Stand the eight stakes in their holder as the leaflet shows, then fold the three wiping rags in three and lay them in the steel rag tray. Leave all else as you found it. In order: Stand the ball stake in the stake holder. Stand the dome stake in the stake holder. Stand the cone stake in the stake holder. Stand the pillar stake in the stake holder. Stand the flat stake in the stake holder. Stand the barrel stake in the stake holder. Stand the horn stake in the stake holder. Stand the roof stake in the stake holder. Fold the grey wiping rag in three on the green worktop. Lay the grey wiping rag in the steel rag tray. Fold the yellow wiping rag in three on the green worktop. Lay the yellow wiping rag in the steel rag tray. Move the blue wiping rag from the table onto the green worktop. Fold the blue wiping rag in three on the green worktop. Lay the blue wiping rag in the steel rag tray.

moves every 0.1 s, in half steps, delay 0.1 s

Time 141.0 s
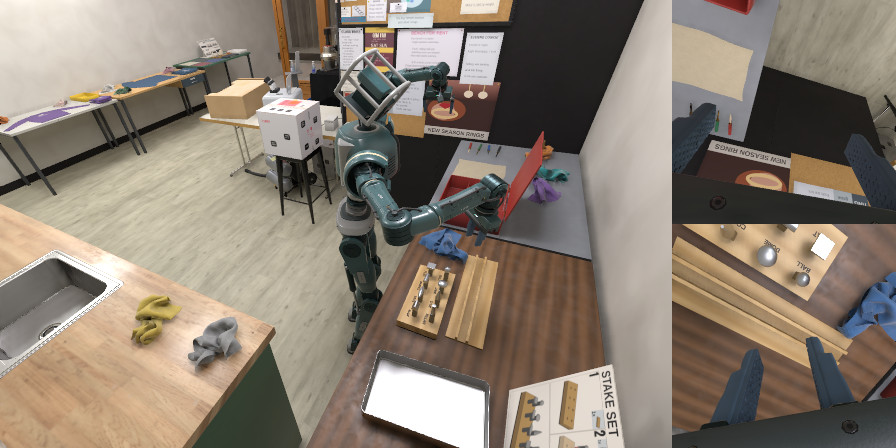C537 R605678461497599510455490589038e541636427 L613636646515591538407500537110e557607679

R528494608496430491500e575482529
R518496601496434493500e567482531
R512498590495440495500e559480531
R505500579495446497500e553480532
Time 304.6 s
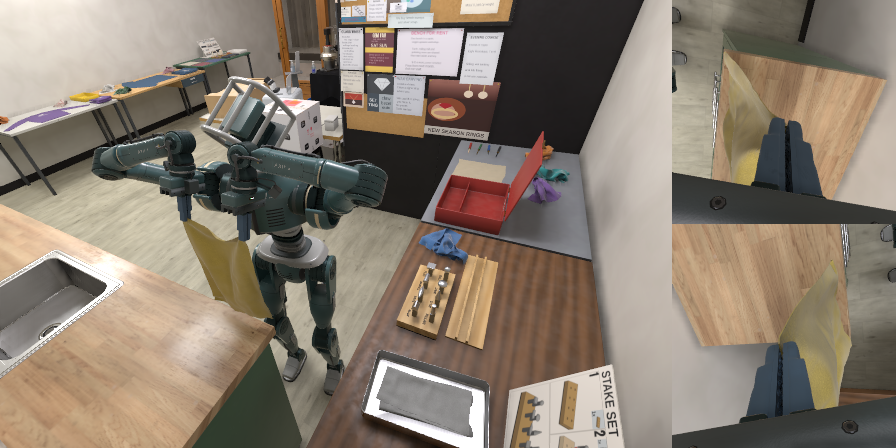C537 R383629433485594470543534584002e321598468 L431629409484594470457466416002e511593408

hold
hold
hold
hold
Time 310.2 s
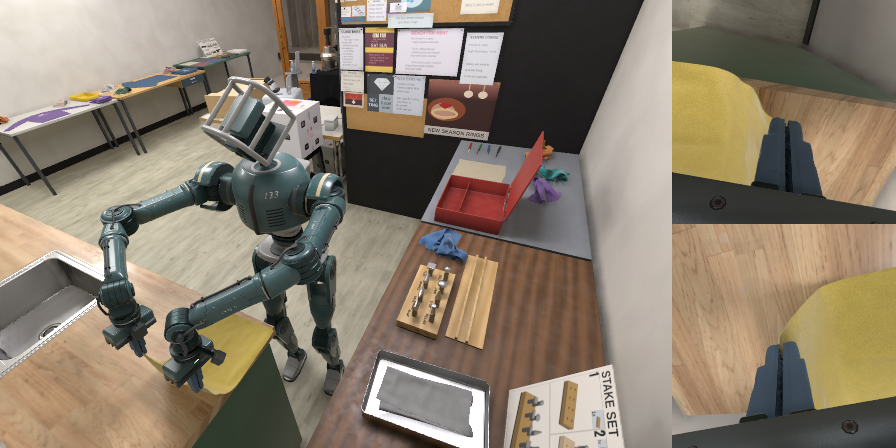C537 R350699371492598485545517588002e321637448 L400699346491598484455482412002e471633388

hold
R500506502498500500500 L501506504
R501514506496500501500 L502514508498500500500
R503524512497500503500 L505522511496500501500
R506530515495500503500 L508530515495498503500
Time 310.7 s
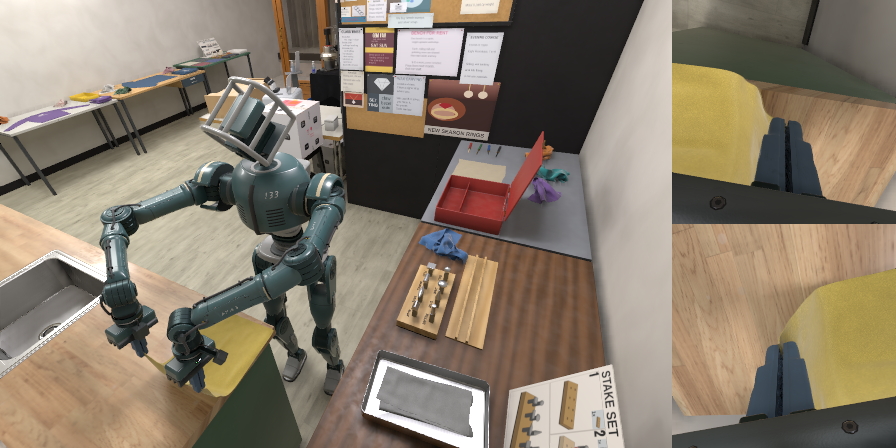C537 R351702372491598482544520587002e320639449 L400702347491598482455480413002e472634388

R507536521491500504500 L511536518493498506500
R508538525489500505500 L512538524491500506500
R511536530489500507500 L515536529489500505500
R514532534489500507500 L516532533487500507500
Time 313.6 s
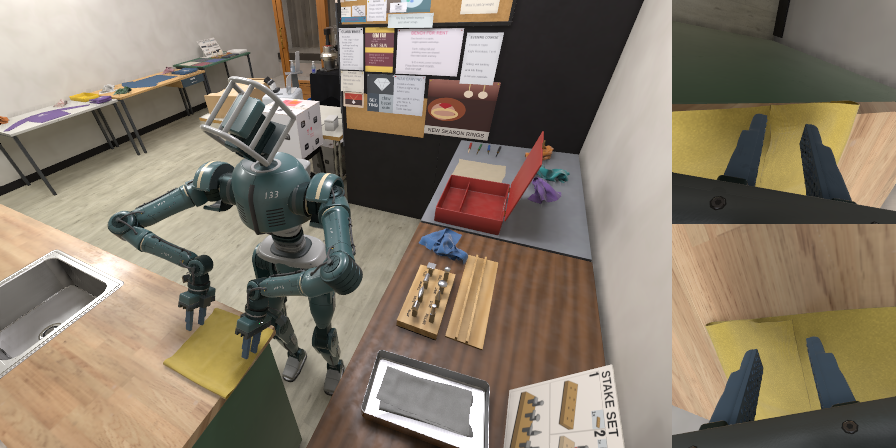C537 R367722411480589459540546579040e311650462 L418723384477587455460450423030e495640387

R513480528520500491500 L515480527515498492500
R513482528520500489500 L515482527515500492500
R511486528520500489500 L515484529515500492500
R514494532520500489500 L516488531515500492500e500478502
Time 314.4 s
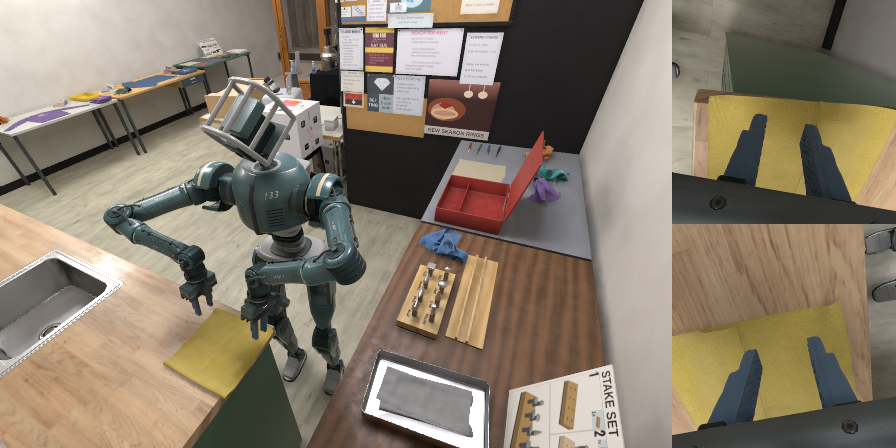C537 R373719424494599488545514588040e310647464 L425718398487596476456472414030e497634388

R509508520511500493500 L514504523507500496500
R506506515509500496500 L509504518505500497500
R504504509 L505502513
R501502504502500500500 L503502505502500500500
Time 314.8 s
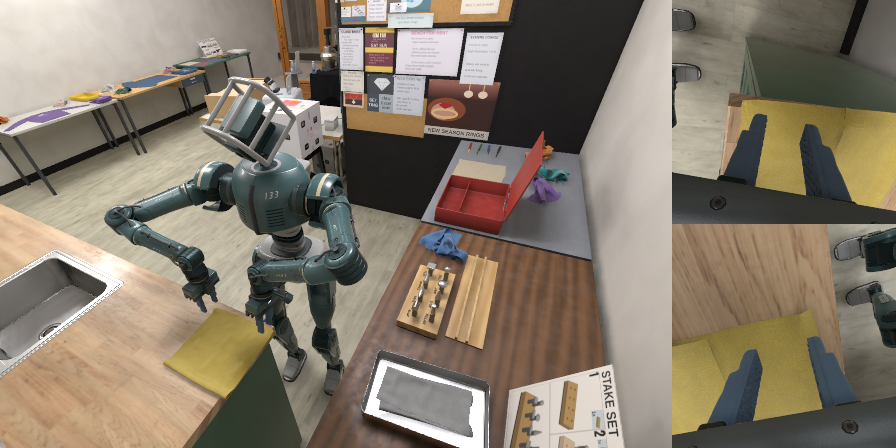C537 R374720428498600496545505589040e310648464 L428718402490598481456478413030e497634388

R500500502
L500500500
hold
L498500499
L495504495502500500500
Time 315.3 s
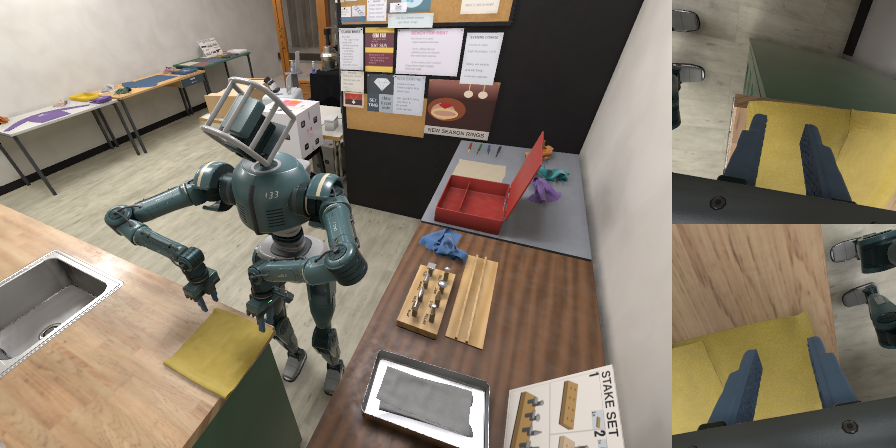C537 R374720429498600497545504589040e310648464 L428719403490598481455479413030e497634388

L487508491503500497500
L480512484507500496500
L474518479509500496500
L470520477509500496500
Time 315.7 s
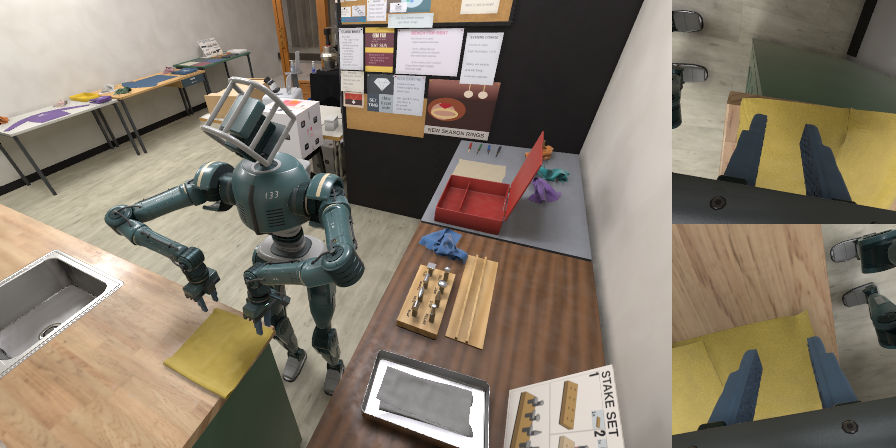C537 R374720429498600497545504589040e310648464 L426720401492598485455483412030e495635387

L467522475511500495500
L467522473511500495500
L467522473509500494500
L470524477509500494500
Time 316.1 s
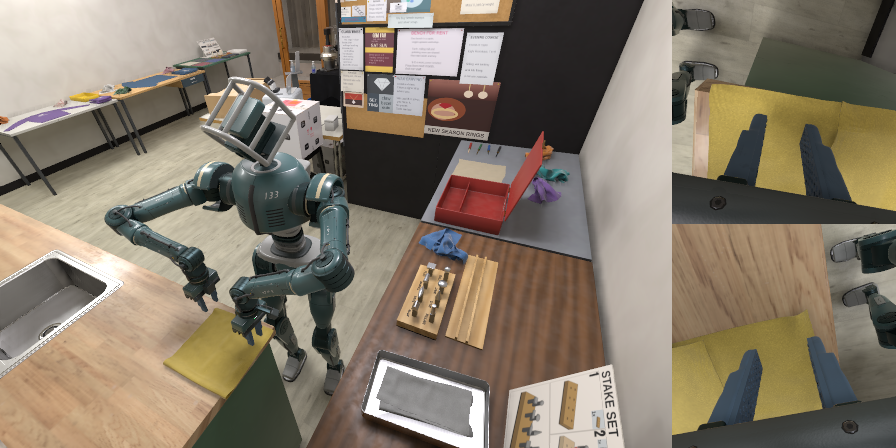C537 R374720429498600497545504589040e310648464 L418726395497600494455493411030e486640387

L475526481507500496500e469514501
L484524485504500499500
L492522492502500500500
L495518495502500500500
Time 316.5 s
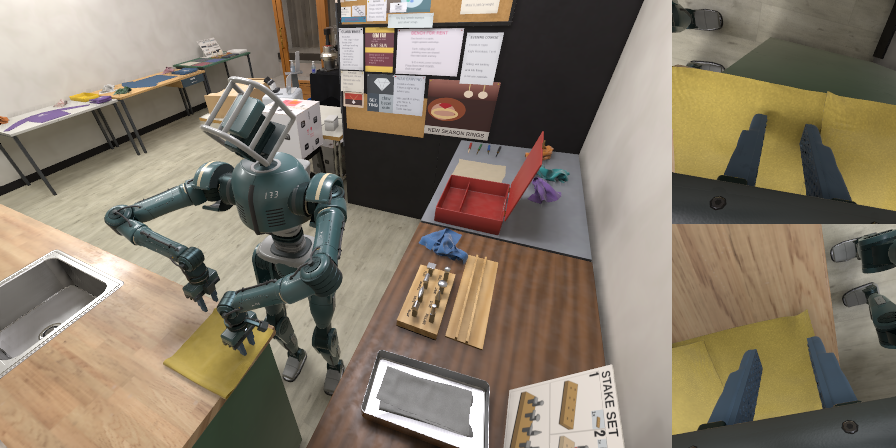C537 R374720429498600497545504589040e310648464 L413731391500600499454499411030e481644387

L497512497
L498506499
hold
hold
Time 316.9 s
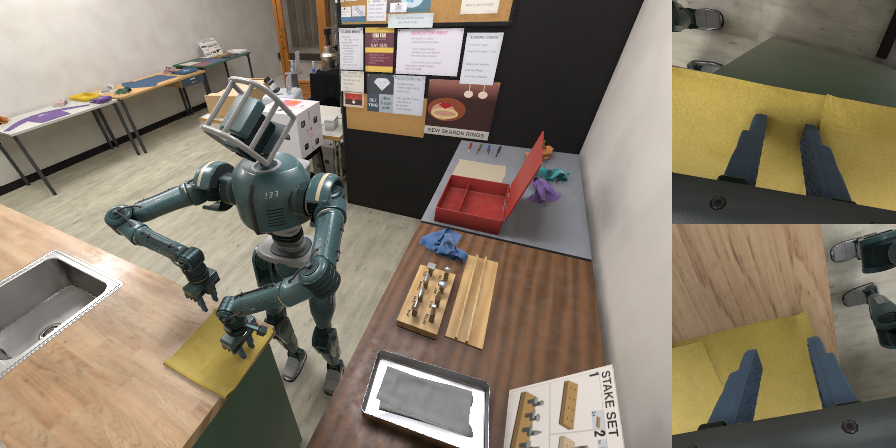C537 R375720429498600497545504589040e310648464 L413733391500600500455500411030e480645387

hold
L505504497
L509504496
L513504493
L515504492
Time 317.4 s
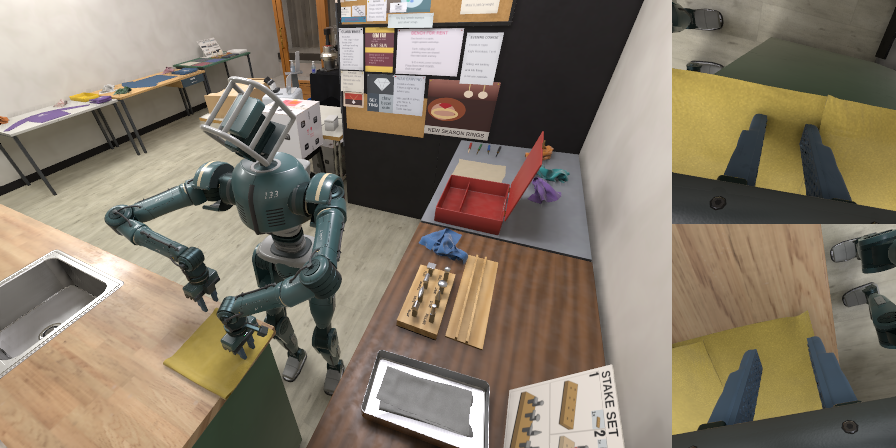C537 R374720429498600497545504589040e310648464 L414733390499600500454500411030e482645387

L515504494
L513502495
L512496499498500500500
L512488505495500503500
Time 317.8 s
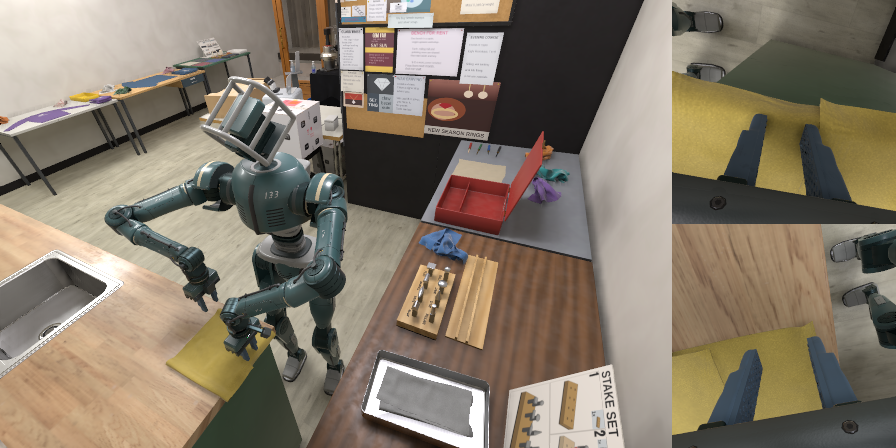C537 R374720429498600497545504589040e310648464 L416733389500600500454499411030e484645387

L513482511489500507500
L516482515484500510500
L517486520482500513500
L521490526481502517500
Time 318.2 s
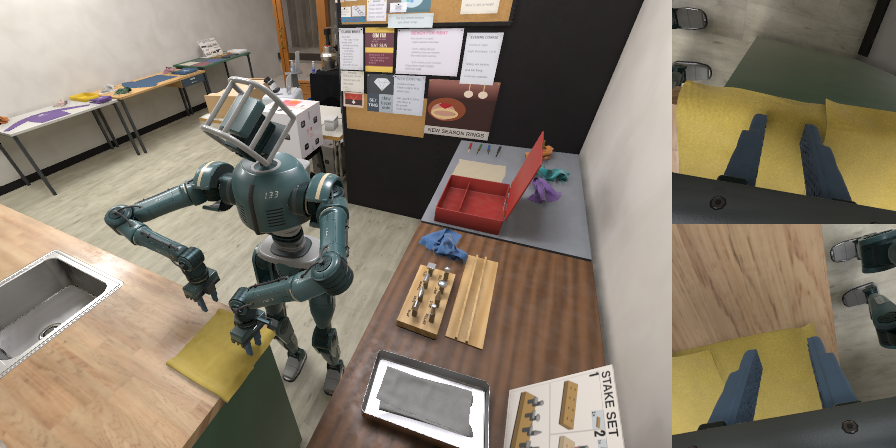C537 R374720429498600497545504589040e310648464 L419730391493599490455488412030e489642387

L521490528481502517500
L523490527481502517500e532498503
L521490526480502517500
L521490526480502517500
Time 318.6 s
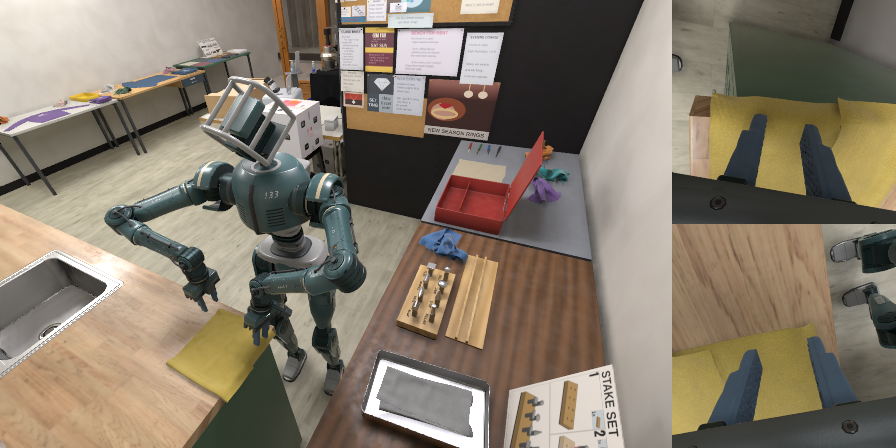C537 R374720429498600497545504589040e310648464 L424727398479594473457466417030e498641388

L521490526481502517500
L521492526479502515500
L518500524479502515500
L518508522481504517500
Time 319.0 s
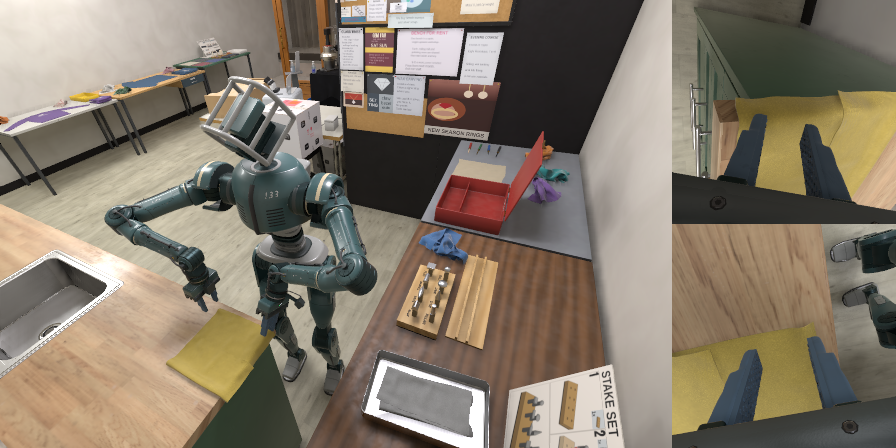C537 R374720429498600497545504589040e310648464 L429725404467585459461448424030e504647389

L515514521481504517500
L515514519481504517500e534560521
L512512516485504514500e539556524
L510508514488502511500e530546522
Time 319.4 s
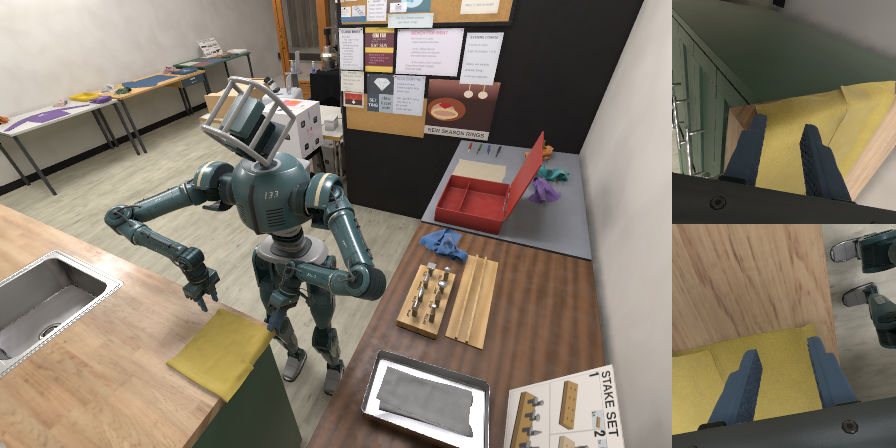C537 R375720429498600497545504589040e310648464 L432728408456574449466434433030e511659393

L507506511490502509500e521534518
L503504505493502506500e518522514
L502502501
hold
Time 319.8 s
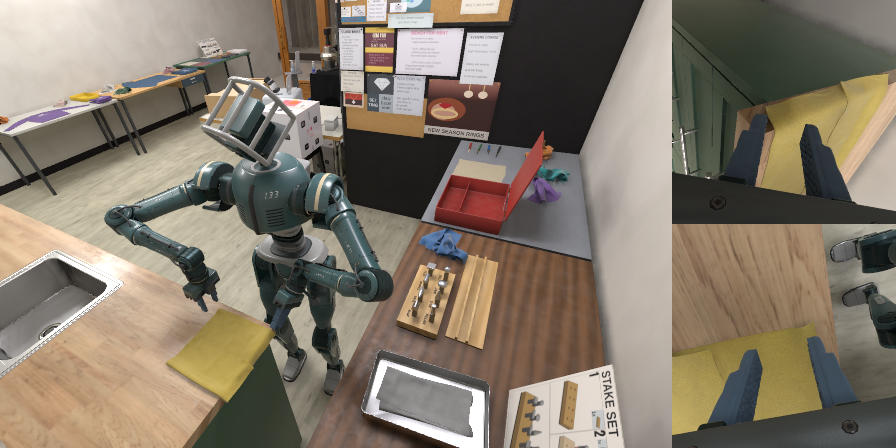C537 R374720429498600497545504589040e310648464 L433729410453570446468429437030e515664396

hold
R502506500502500500500 L498502499500498498510e501510504
R504514499 L497506497e500516508
R506522499501500498500 L495512497497498497500e495520505
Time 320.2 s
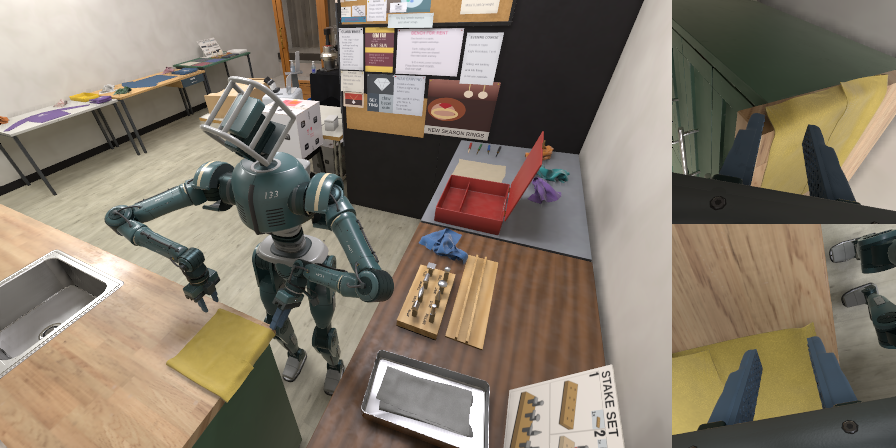C537 R375721429498600497545503589040e310648464 L433730410454570445468429437038e515665397

R505526497501500498500 L495514495497496497500e491522504
R505528497502500500500 L492514494499496496500e488518503
R507528496502500500500 L494512491e488508501
R508528498502500500500 L493512489498498499500
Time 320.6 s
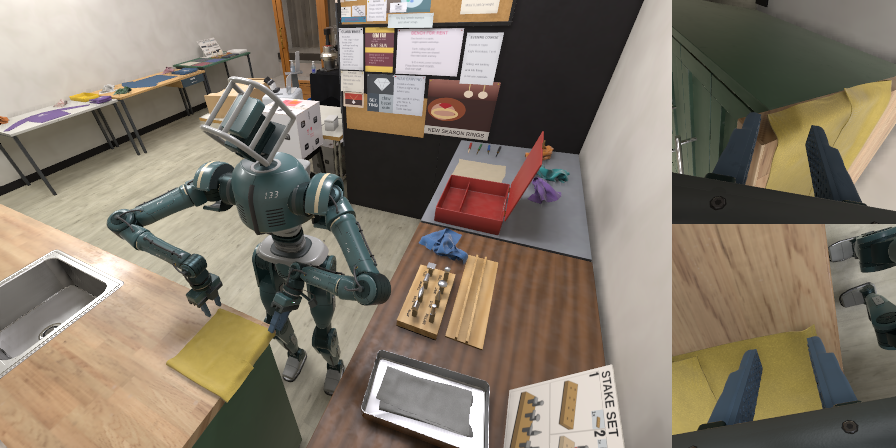C537 R376727428499600499545501589040e311651462 L432733408457570443468430437040e514669398

R504526499502500500500 L493514487
R502522500 L493512489
R500518500 L493510489500498500500
R500512500 L494508493
